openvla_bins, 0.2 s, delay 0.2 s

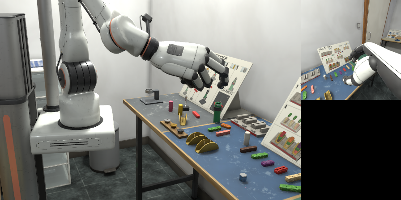R 164 -55 914, 50 56 66, 82 -6 -57, 74, tips 22 17 177, 34 113 178, 9 112 178, -14 57 93, -30 55 85. Base. Camera 549, 1 -95 -32

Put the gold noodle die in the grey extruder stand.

135 133 134 118 121 128 92 128 132 128 128 127 128 128 128 128 128 128 128 128 128 128 128 128 128
